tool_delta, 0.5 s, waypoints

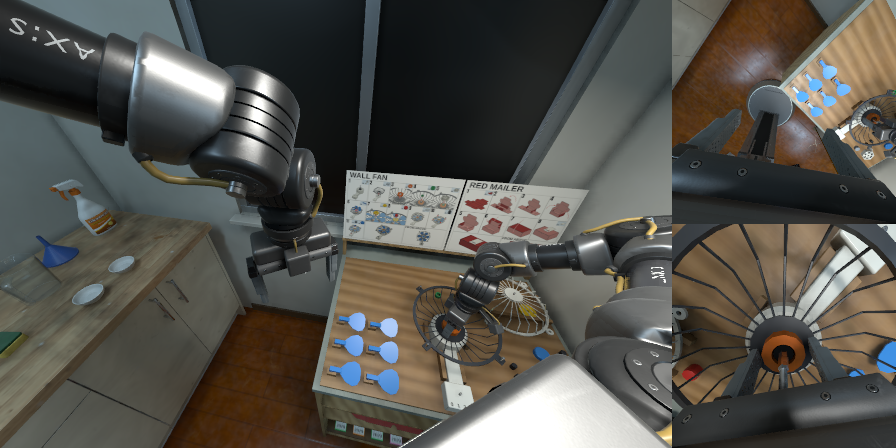R 366 695 349, 0 100 0, -75 0 -66, 64. L -67 335 245, 0 100 0, 93 0 37, 110. Base. Head -22 39. Camera 1637, 0 63 78, 100 0 0

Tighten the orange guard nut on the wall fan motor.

R500500501500500501450 L500500500 B500500500
